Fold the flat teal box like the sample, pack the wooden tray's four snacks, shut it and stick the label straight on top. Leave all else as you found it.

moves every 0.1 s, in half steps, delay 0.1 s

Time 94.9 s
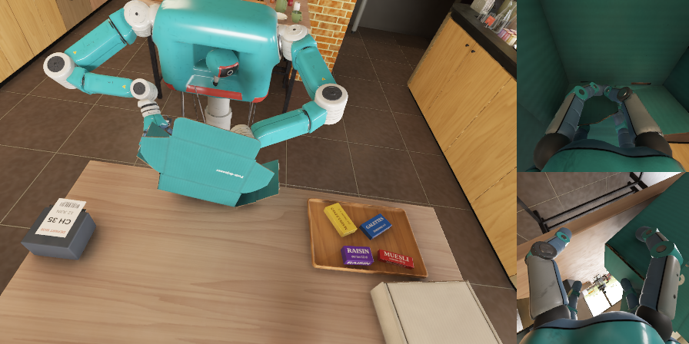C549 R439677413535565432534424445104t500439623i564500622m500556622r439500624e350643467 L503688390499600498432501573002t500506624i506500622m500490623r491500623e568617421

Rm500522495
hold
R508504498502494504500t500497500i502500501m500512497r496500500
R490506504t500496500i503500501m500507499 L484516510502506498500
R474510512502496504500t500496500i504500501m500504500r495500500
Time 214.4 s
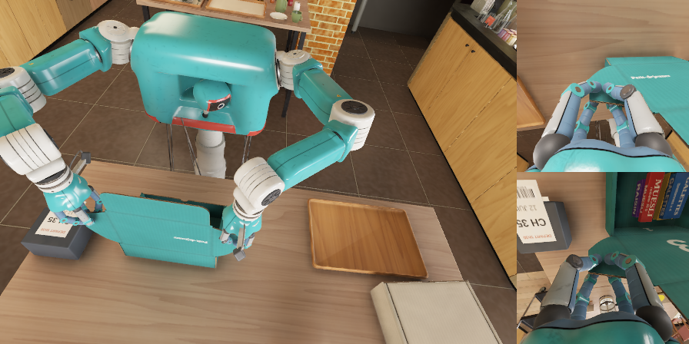C549 R419647328514599498562489422008t500489623i512500624m500510624r489500624e369608386 L502647321486599501424490436007t500509624i511500624m500488624r489500624e563595371

Rt500500499i499500500m500499500r504500500 Li494500499m500501499r501500499
Rt500504498i494500497m500494496r506500497 Lt500494497i496500497m500505497r505500497
Rt500507495i489500493m500489492r511500493 Lt500490496i491500495m500509495r509500495
Rt500510495i485500491m500485491r514500491 Lt500488495i486500491m500515492r515500492
Rt500509495m500486492 Lm500515491r515500491
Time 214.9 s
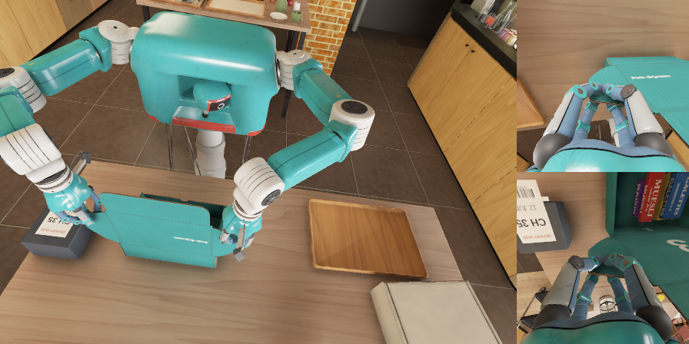C549 R419647328514599498562490422003t500491623i509500623m500507623r492500623e369608386 L502647321486599501424490436003t500508623i508500623m500491623r491500623e563595371

Ri487500492m500487492r512500492 Lr514500492
Lm500514492
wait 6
R500496504500504500500 L500496504500496500500
R502496512500522500500 L500496512500478500500
R504496520500544500500e484498508 L498496522500458500500
R510496530498564500500e476494512 L495496534500438502500t500490494i488499493r513499492
R517496538496576500500e478498512 L491496540498424502500e522478512
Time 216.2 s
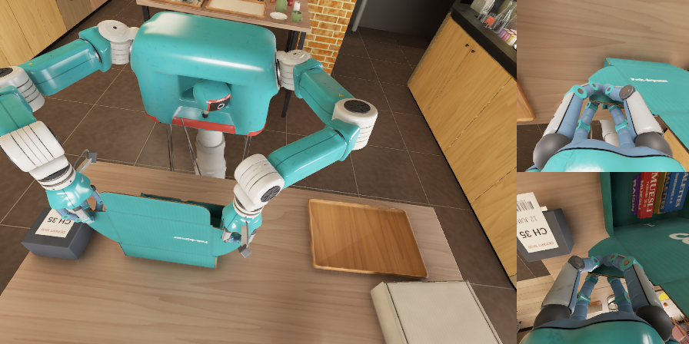C549 R420647331513599495542490410002t500492622i509500623m500507623r492500623e366608388 L502647324487599497440490421002t500507623i508500623m500492623r491500623e567594372

R525498540496582500500 L485498544498416502500e514474510
R531498536496584498500 L479498542498414502500
R534500531496584498500 L473500538498416504500i487499493m501512493r513499493
R536498525494584496500 L468500532498418504500
R538500521492580496500i489500494 L466502529496420506500
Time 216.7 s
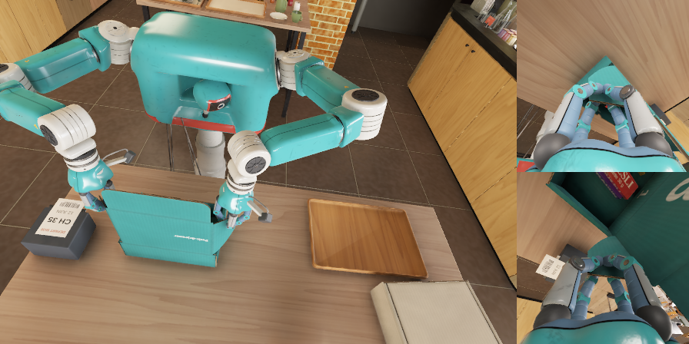C549 R426647339505598483468486406002t500492622i509500622m500507623r492500623e365609388 L498648334491598485513486402002t500507623i508500623m500492623r492500623e567588373

R538502519490574496500 L466504527494424506500
R536504517488568496500 L470506524490432506500
R530506518484558494500 L474508522486444506500
R520512526476534496500 L484516530478466506500t500489494i488499493m501512493r513499493
R515520534468514500500 L495524538468484506500i488499493m501512493r513499493
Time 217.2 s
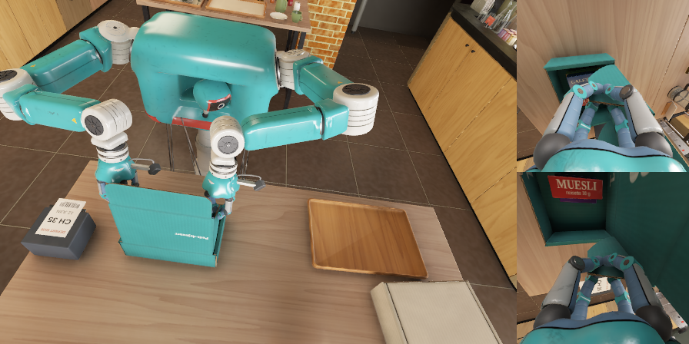C549 R434649344496596471420480444002t500492622i509500622m500508623r492500623e369611386 L491649339498596470567479429002t500508623i508500623m500492623r492500623e562585372

R509526538462502503500 L503530540462498505500i488499493m501512493r513499493
R505532538458496505500 L507536540460504503500i488499494m501512494r513499493
R503538536456494507500e492528508 L507542538458504503500i488499494m501512494r513499493
R505542534456494509500e502532504 L507548534456506501500i488499494m502512494r513499493
R504542530458492511500e508536502 L504546528458508499500i488499493m502512493r513499492e482578482
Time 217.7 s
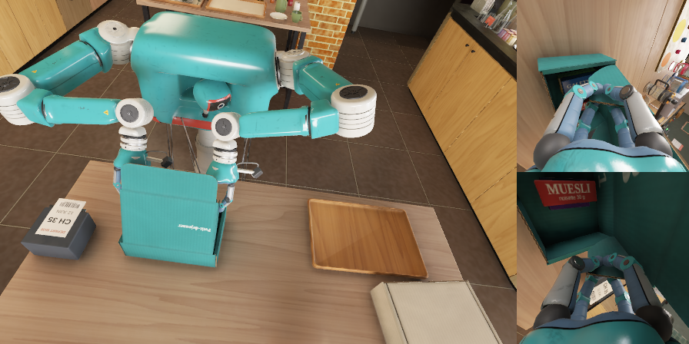C549 R435657353493578438420458456002t500492622i509500622m500508623r492500623e367618388 L492657349495578438569458442002t500507623i508500623m500492623r492500623e561590371

R504538526462490511500e512534500 L504542522462510497500i488499493m502512493r513499493e488598486
R504536522472488512500e512530500 L504540518472510492500i488499493m502512493r513499493e486578490
R504532516482488512500 L502538514480510490500i488499493m502512493r513499493e480550494
R502530512488492512500 L500534512486508492500i488499493m502512493r513499493e478534496
R504528510492494510500 L500532508490506492500t501488493i487499493m502512493r512499493
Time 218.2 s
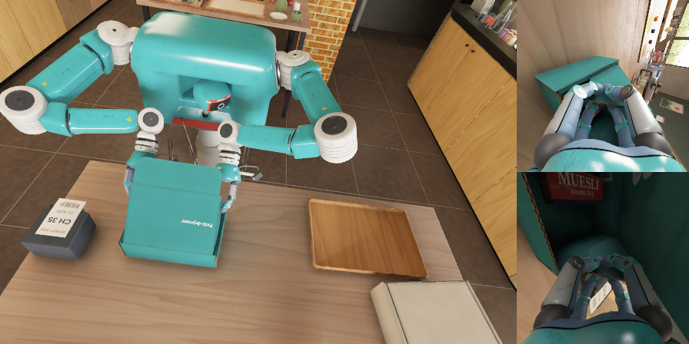C549 R435667358492559419429440464003t500492623i508500622m500508623r492500622e369625389 L493667354492559419562440450002t500508623i508500623m500492623r492500623e557607369

R504516506496494506500 L500520506494504494500i487499493m502512493r512499493
R504504502 L500508502t501488493i487499493m502512493r512499493
Lt501488493i488498493m502513493r512498493
Lt501488493i488498492m502513492r512498493
Lt501488493i488498492m502513492r512498493
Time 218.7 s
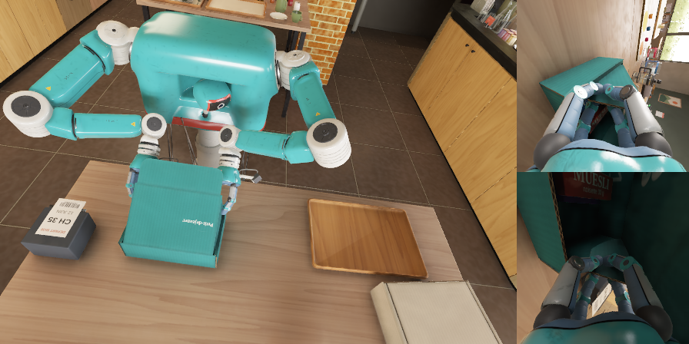C549 R435670359492556417431437464003t500491623i508500622m500508623r492500622e370627389 L493670354492555417560436452003t500507623i508500623m500492623r492500623e556609368

Ri490501495m499486492r512501493 Lt501488493i488498493m502513493r512498494
Ri490501495m499486492r512501493 Lt501488493i488498493m502513493r511498494
Rt500506496i493501496m499489494r509501495 L498500500502502498500t500491495i491499495m502510495r509499495
R504492498506498502500t500502499i498500499m500496499r503500499 L498494500506502498500t500497498i497500498m501503498r503500498
R502486496510498500500t500499500i501500500m500501500r499500500 L496488498512502498500t500501500i501500500m500499500r499500500
R502486498508498500500t500498500i502500500m500502500r498500500 Lt500502500i502500500m500498500r498500500
Rt500497500i503500500m500503500r497500500 Lt500503500i503500500m500497500r497500500
R504496500502500502500t500496500i504500500m500504500r496500500 Lt500504500i504500500m500496500r496500500
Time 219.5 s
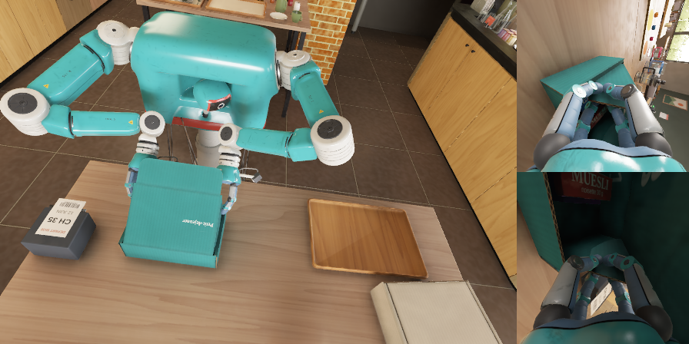C549 R435669358493560420431439461008t500489623i510500623m500510623r490500623e369625389 L493669354492560420560439448007t500510624i510500623m500490624r490500623e557607369

R502498500t500487500i512500500m500513499r486500500 L500498500t500512499i513500500m500487499r488500500
Rt500485500i515500500m500518498r481500499 Lt500518498i520500499m500484499r485500500
R500496504t500488500m500518498r483500499 L500494504t500516498i517500499m500487500
R502480520502500500500i508500501m500512499r491500500 L502480520502500500500t500507500i508500500
R502468532m500502501r498500501 L503468534504500500500t500500501
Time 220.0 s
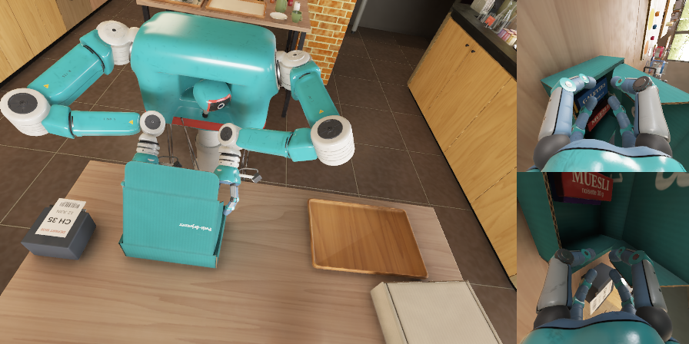C549 R435668358492560421431439460037t500475623i522500622m500526622r475500622e369625389 L493669354492560420559439448037t500527622i525500623m500476623r478500623e557607369

R502474526502500500500m500497501 L504474526r498500500
Ri501500500m500496501
Rr501500500 Li499500500
Rr501500500
hold
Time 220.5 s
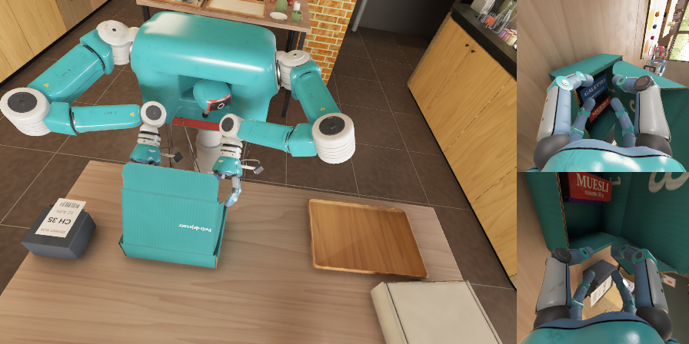C549 R436664363492562422431440459041t500473623i526500623m500527623r473500623e370624388 L493665359492562422559440446040t500527623i527500623m500474623r474500623e557605369

hold
R472496504510500500500e466480513 L528496500512500498500e536478509
R446494507520500498500 L558494495524500498500
R438486509526498498500 L570488489528502502500
R442478509528494500500i501500500 L566486481530504508500t500496500i496500500m500504500r504500500
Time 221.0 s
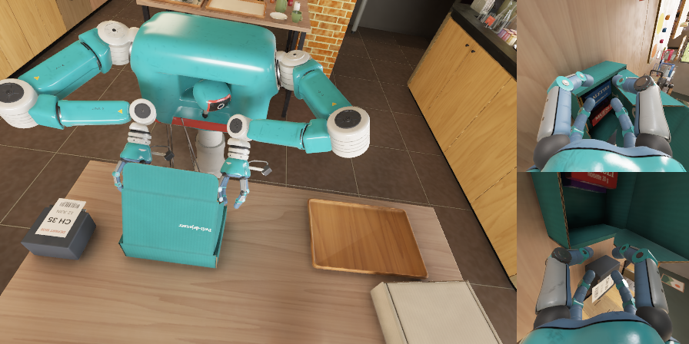C549 R428664364493569428431445454040t500473623i526500623m500527623r473500623e363621391 L501665358492570429559446440040t500527623i527500623m500474623r474500623e566601371

R452458511528484502500 L555482463538510521500t500495500m500505500r505500500e635474578
R466438519530474504500t500499500i502500500m500501500r499500500 L543476443547516537500t500492500i493500500m500508500r508500500e631492592
R480432522528470506500 L533476437543518543500t500498499i498500499m500503499r502500499
R490436522524470508500i501500500 L523482440537516541500t500495498i493500497m500508497r507500497
R492440522522470508500t500499500m500501500r499500500 L513490440535514535500t500495500i496500500m500505500r505500500e518520516
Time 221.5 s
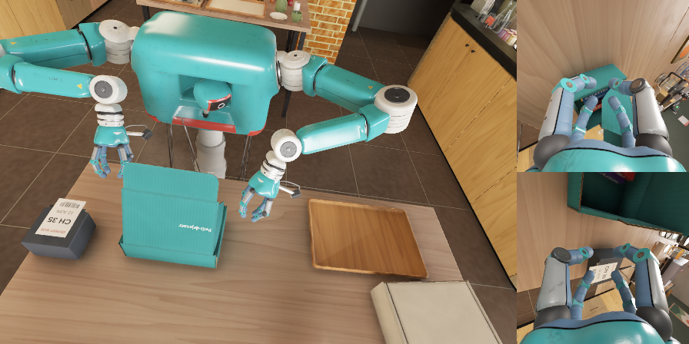C549 R419651368502585448444458429042t500472623i528500623m500527623r473500623e346603403 L513661346465585461559488420027t500520623i521500623m500480623r479500623e596595390

R502436518518464516500r499500500 L501500426534516527500t500497501i497500501m500503501r503500501e492556484
R512434512516458522500e518448494 L489514418536520519500t500498501m500502501r501500502e461572451
R520440502510460528500e532450478 L477520418532522514500t500497501i497500501m500503501r504500501e429562439
R522448496504464528500 L467524424524520506500t500496500i496500500m500503500r504500500
R526454496500464530500 L463528429520518500500t500499499i499500499m500502499r502500499
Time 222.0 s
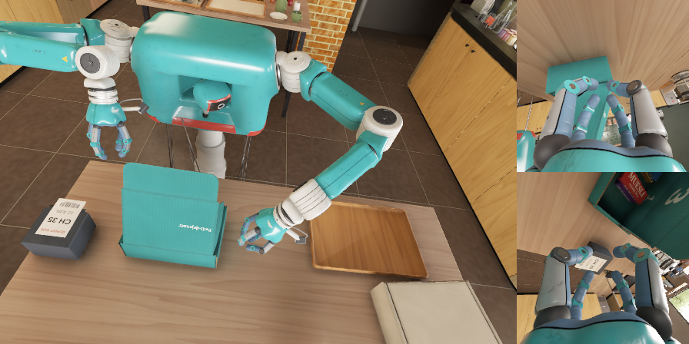C549 R422634371500592461484461409043t500472623i528500623m500528623r472500623e350586403 L509665325445583500542528414016t500515624i517500623m500485624r485500624e586609380

R532456492496464530500 L459526439516514498500t500495498i493500497m500508497r508500497
R536460487494464532500 L453526451514510498500t500499500i498500500m500501500r501500500
R538460485494464532500 L447524459512510498500t500500501
R546458483494460532500 L426526475508508498500
R556460481492458532500 L406528491504502498500
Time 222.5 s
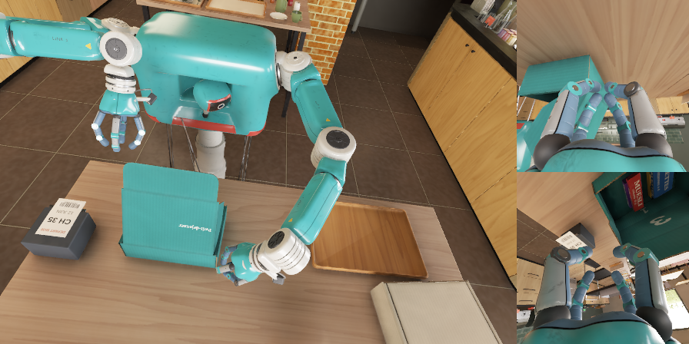C549 R431624367489589456523459412043t500472623i528500623m500528623r472500623e363579395 L497672313447583517533539414012t500513623i513500623m500488623r488500623e560616370

R568466479492460526500 L402528504
R576476479496466518500 L408522509500500500500
R580486477498472508500 L422514511
R582494477498476502500 L438510509
R580498479498478500500 L450508507
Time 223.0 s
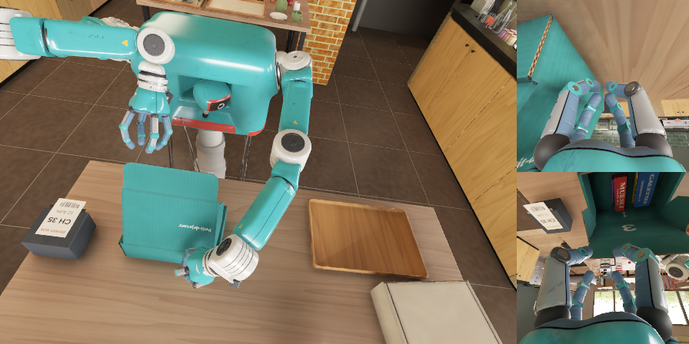C549 R452617360490585448558462428043t500472623i528500623m500528623r472500623e385574387 L472679314447583519532540414013t500513623i514500623m500487623r487500623e530621369

R576498481500480500500 L456506507
R550498487500486500500e536498493 L468502506
R524498494 L484500506
R510496500500498498500
hold
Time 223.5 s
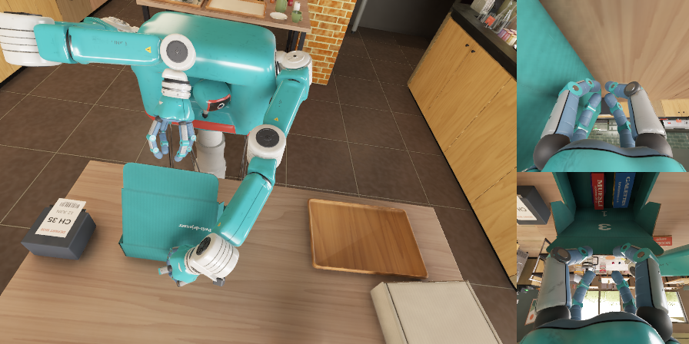C549 R464618357495585447565463434043t500472623i528500623m500528623r472500623e394574385 L464680315447583518532540414013t500513623i514500623m500487623r487500623e519622372

L500498500
hold
hold
R500520486 L502496504e528500492
R498544472500502500500t500501500i499500500r501500500 L502498508e548502487
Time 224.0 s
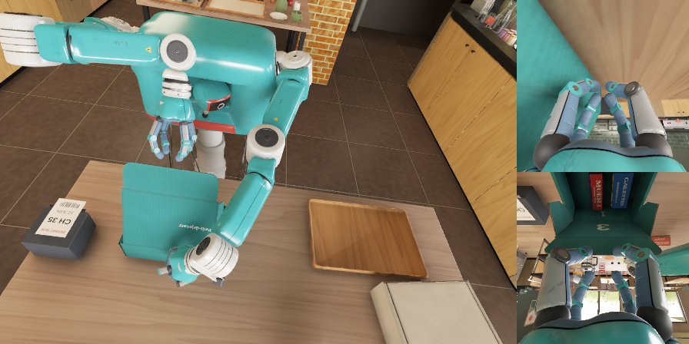C549 R464619356496585447565462435043t500472623i528500623m500528623r472500623e394576384 L464680315447583518532539414013t500513623i514500623m500487623r487500623e520622372

R498550468t500504498i494500498m500494498r506500498 L502502512
R498540474t500504500i497500500m500497500r503500500 L500500512
R498522488t500504500i495500500m500496500r505500500 L500500514
R500506498t500503501m500497501r503500501 L500500512500502500500
Rt500504500i496500500m500496500r504500500
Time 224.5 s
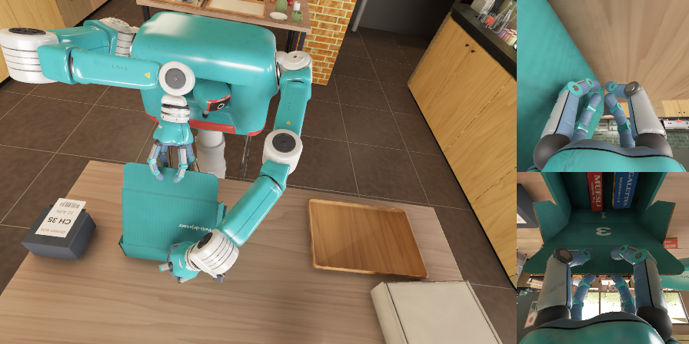C549 R464628350495585447565462434035t500476623i523500623m500524623r476500623e394581382 L465681318447583518532539414013t500513623i514500623m500487623r487500623e529622370

Rt500505500i495500500m500496500r505500500 L500498504
Rt500505500m500495500r505500500
Rt500504500i496500500r505500500
Rt500505500i495500500m500496500r505500500
R500498504498500500500t500505500i495500500m500495500r505500500 L500496502
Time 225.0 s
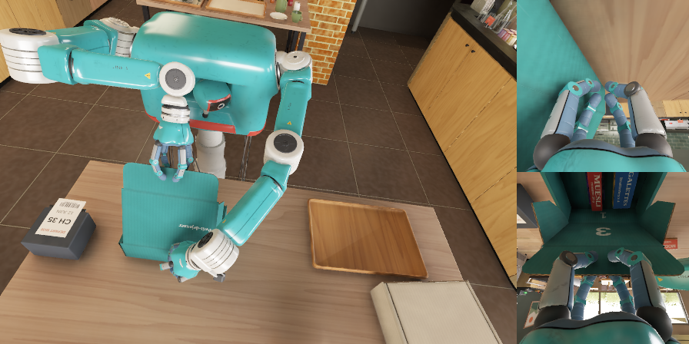C549 R464628350495585447565462434023t500483623i518500623m500519623r483500623e394581382 L465681318447583519532540414013t500513623i514500623m500487623r487500623e530622370

R502504508482500502500t500505500i495500500m500495500r505500500
R502512512466500505500t500505500i495500500m500495500r505500500
R502518518454500505500t500505500i495500500m500495500r505500500
R502524522448500505500t500505500i495500500m500499500r501500500
R502530522446500505500t500505500i495500500m500501500
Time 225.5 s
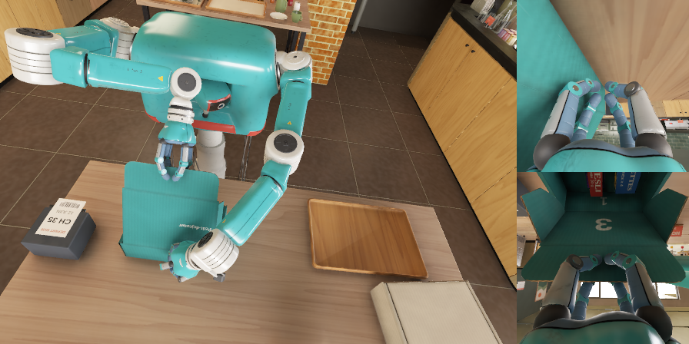C549 R464632352493563423566446449009t500490623i511500623m500513623r488500624e398582382 L465681318447583519532540414013t500513623i514500623m500487623r487500623e530622370

R502532520450500505500t500505500i495500500e562504497
R502532518456500503500t500499500i494500500e572496503
R502532514460500503500i494500500e570498503
R500530510470500502500t500508496i488500493m500487494r515500493e560508503
R500528506480500502500t500517489i477500482m500475485r526500484e550514503
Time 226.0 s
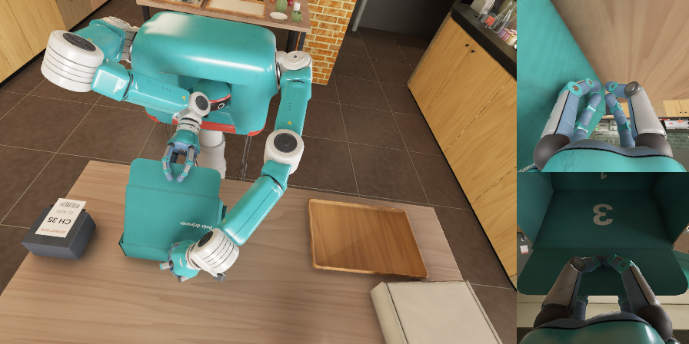C549 R464640356492529405569432474010t500492623i507500625m500515623r485500624e415583382 L465681318447583519532539414013t500513623i514500623m500487623r487500623e530622370

R498526502488502502500t500523484i470500473m500468477r534500475e538512503
R498522498492502500500m500470478r531500476e528510504
R498516494t500519486i471500475m500471479r530500477 Lm500497501
Rm500472480r529500478
Lm500495502
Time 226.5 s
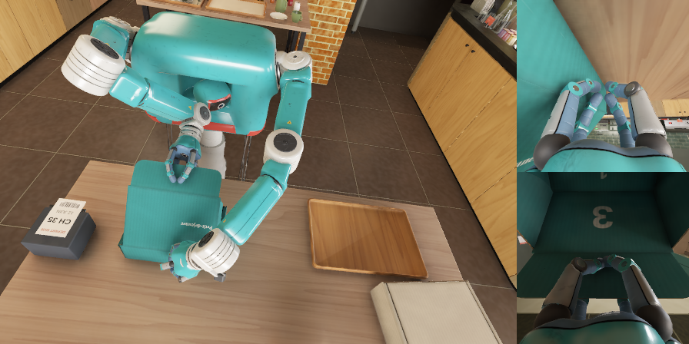C549 R465644358492522403569430479002t500496621i507500623m500511622r489500622e422584383 L465680318447583518532539414010t500513623i513500623m500490622r487500623e529622370

Rm500473481r529500479 Lm500494502
Rt500519485i470500474m500472479r530500477
Rt500520485i469500473m500471478r531500476e484522490 Li500500501m500493502
Ri469500472e472544484
Re464554483 Lm500492503
Re468550486 Lm500492503
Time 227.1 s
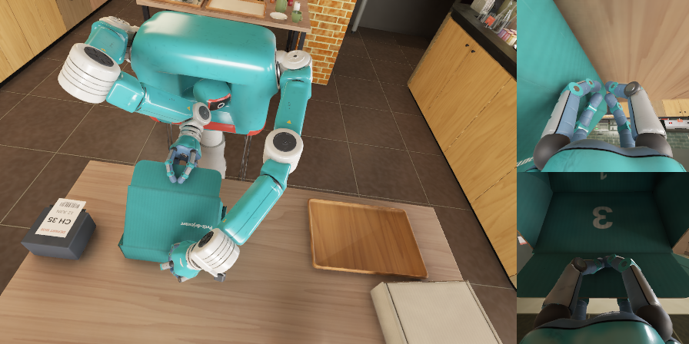C549 R465644358492522403569431479002t500496621i506500623m500511622r489500622e417591380 L465680318447583518532539414011t500513623i513500624m500490622r487500623e529622370

R496500486496496500500e474532492 Lm500491503
R494494480486486500500e476506496 Lm500491503
R492490476478478500500e480490500 Lm500490503
R492492472472476500500i469500473r530500477e486484500 Li500500499
R494496472468476500500 Lm500490503
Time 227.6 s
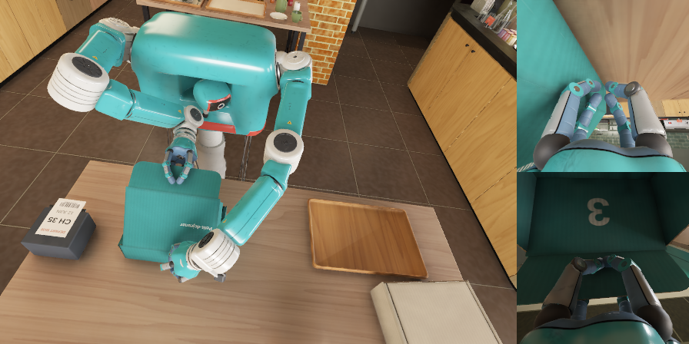C549 R464642354506507400570429499002t500496621i506500623m500511622r490500622e412592380 L465680318447583518532540414012t500513623i513500624m500488623r487500623e529622370

R494502474464474503500t500521484
R496506480464480505500e496532496 Lm500490503
R502510484464490505500e452590489 Le502504500
R500512488466498505500r529500478e424624491
R494514490470502504500e444604501 Lm500491503
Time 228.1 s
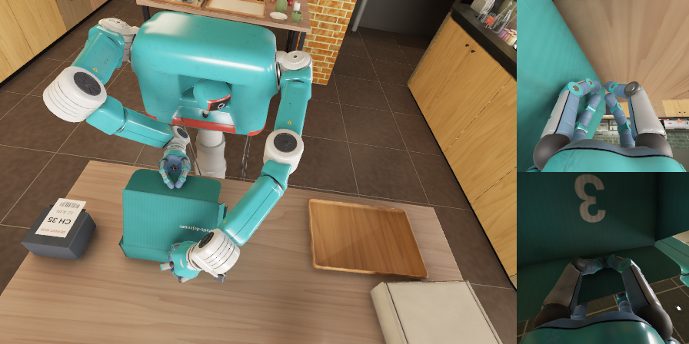C549 R464643351520479404570435529001t500496621i506500622m500510622r490500622e409600378 L465680318447583518532539414014t500513623i513500623m500487623r487500623e529622370

R494512492478502504500e476558504
Rr528500479 Lm500492503
hold
hold
R496506494506502500500
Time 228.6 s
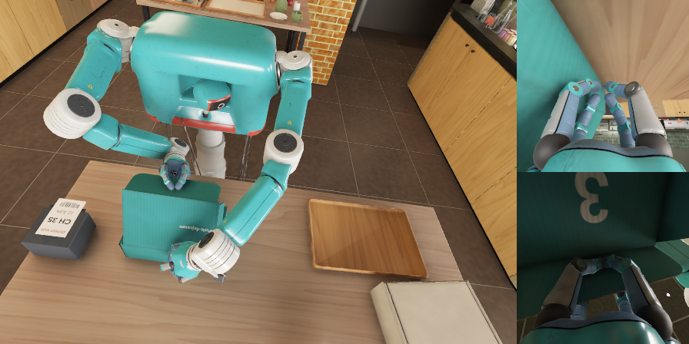C549 R464644351521467408571440538001t500496621i506500622m500510622r491500622e402614379 L465680318447583518532539414015t500513623i513500623m500485624r487500623e529622370

R496510492512502500500e478514502 Lm500493502
R496512490516502502500e472520504
R494514488516500502500e470516504 Lm500493502
R494518486514500502500t500521484m500472477r530500476e474516504
R494520482512502502500e478518504
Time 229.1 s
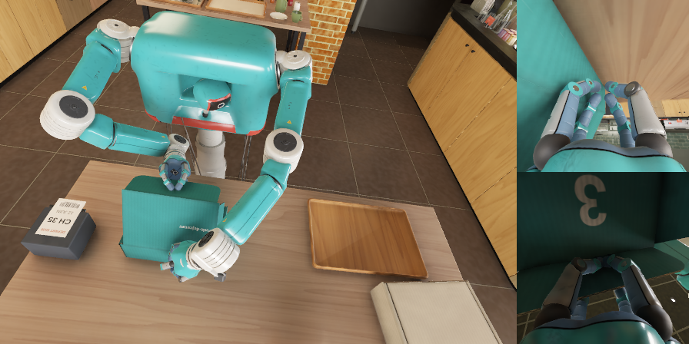C549 R464644350521474406569436533001t500495622i506500623m500509622r490500622e397617379 L465680318447583518532539414013t500514623i513500623m500488623r487500623e529622370

hold
R494520484 Lm500491503
hold
R494518488510502504500t500520486i472500477m500475481r528500480 Li500500501
R494514492512502504500t500516490i477500483m500481486r523500485e484506502 Lm500490503
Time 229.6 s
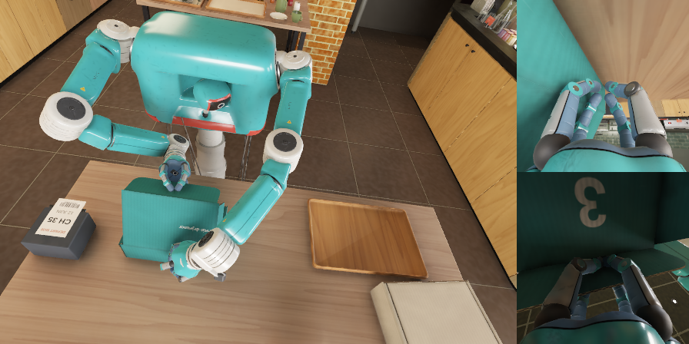C549 R464645350520474406569436532001t500494622i506500623m500509621r489500622e397618379 L465680318447583518532539414012t500514623i513500623m500488623r487500623e529622370

R494508496514502502500t500514491i480500485m500483488r520500487e480512504
R496502500516504500500t500510494i485500490m500487492r516500491e480514504
R496498504516506500500t500500498i497500496m500496498r506500497e484514504
R496496504520510500500t500494500i505500500m500502501r499500501e484524506 Li500500499
R498494504526514500500t500492500i507500500m500504501r497500501e486532508
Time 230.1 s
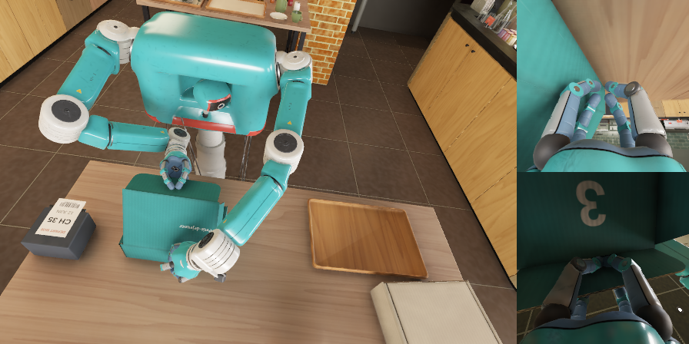C549 R464644352516485402570432522005t500492622i508500622m500510622r489500622e394622380 L465681318447583518532540414015t500514623i513500624m500485624r487500623e530622370

R498494504528516498500t500490501i509500500m500506501r494500501
R498494504526518498500t500493501i508500501m500506501r494500501
R500496504524516500500t500495501i506500501m500508501r492500501 Lm500495502
R500498504522514502500t500496500i505500500m500508500r492500500
R500498506520514502500t500496500i504500500m500509500r492500499e512536510 Lm500497501
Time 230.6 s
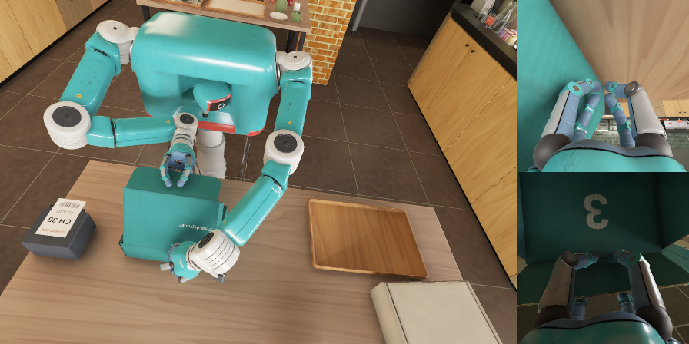C549 R464643353504505400570429499023t500482623i517500623m500518623r481500624e395626381 L465681318447583519532540414017t500514623i513500623m500483625r487500623e530622370

R504498508518514500500i504500500m500507500r493500499e508586528
R502496508518512500500t500495500i505500500m500508499r493500499e513618548 Lm500499500
R500496508518512500500t500495500i506500500m500507499r493500499e523618556 Lm500500499
R500496508516508500500t500495500i506500500r494500499e525584546
R500498508514502500500t500495500i506500500m500501500r494500499e518550532 Lm500501499
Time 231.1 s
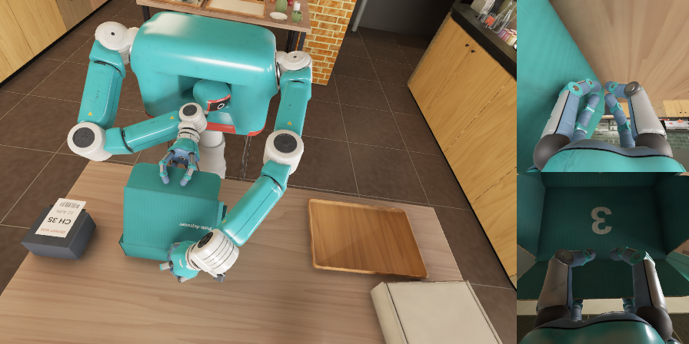C549 R464644355493523403569431478040t500476623i523500623m500529623r471500622e399648390 L465681318447583519532540414016t500514623i513500623m500484624r487500623e530622370

R500498508514500500500t500495500i505500500r496500500e514536526
R500498508512500498500t500494500i506500500m500502501r498500501e518534528 Lm500501500
R500498508512500498500t500495500i505500500r500500501e522536530 Lm500501500
R500500508512500500500t500495500i506500500m500504500r499500501e524534530
R502502510512500500500t500495500i506500500m500506499r497500500e524530528 Lm500501500
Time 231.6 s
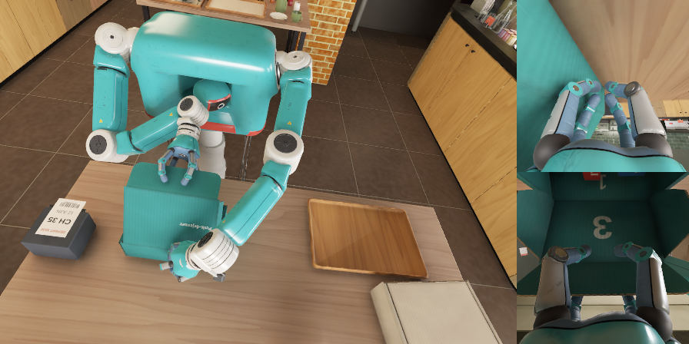C549 R464644356493535407568434469051t500468623i531500623m500533623r466500623e405659398 L465681318447583519532540414015t500514623i513500623m500485623r487500623e530622370

R502502508510500500500t500496500r497500500e520522524 Lm500501500
R500500506m500504500r497500500e510514514
Rm500501500
Rm500499500
Rm500498500
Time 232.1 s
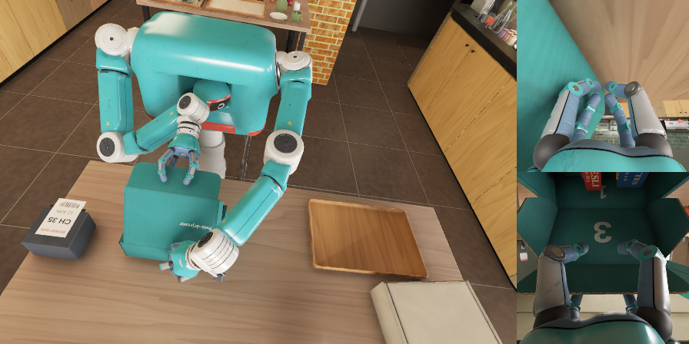C549 R464645357493541409568436466061t500464623i536500623m500538623r463500623e409664403 L465681318447583519532540414014t500514623i513500623m500486623r487500623e530622370

R500496504502500498500t500498500i502500500m500501500r498500500e506504506
R502490514508500498500m500501500e537528535
R502488522512502498500r499500500e565544563
R502496520e547534551
R500506510e508518526
R498516504494500502500e490516518
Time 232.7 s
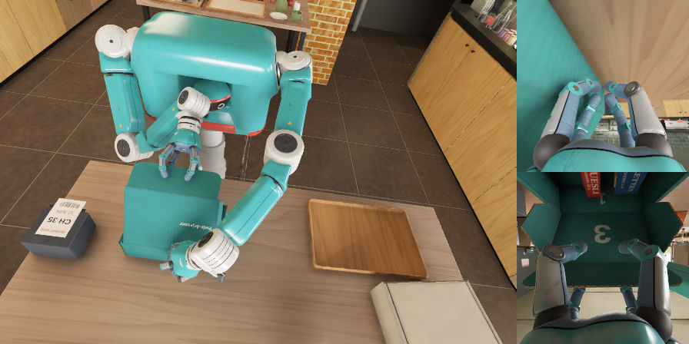C549 R465644361492546412567437461063t500462623i538500623m500538623r461500623e418671412 L465681318447583519532540414014t500514623i513500623m500486623r487500623e530622370

R500522504492500502500e486520524
R500522506494500500500r501500500e490520528
R500518504e494516526
R500520500e494512518
R500520496
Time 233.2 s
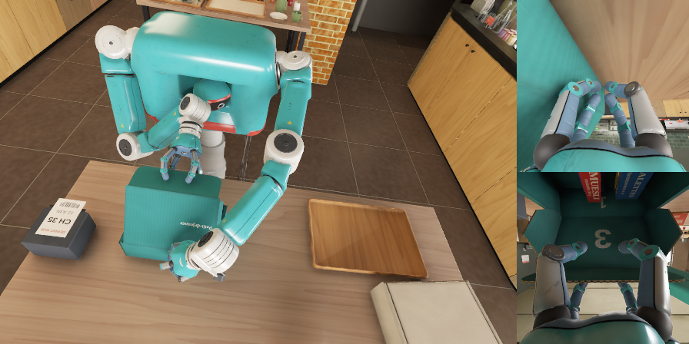C549 R465649362492542410568436464064t500462623i538500623m500539623r460500623e416675418 L465681318447583519532539414014t500514623i513500623m500486623r487500623e530622370

R498514496m500499500r503500500
Rm500499501
hold
Rm500498501
Rr504500500 L502490500
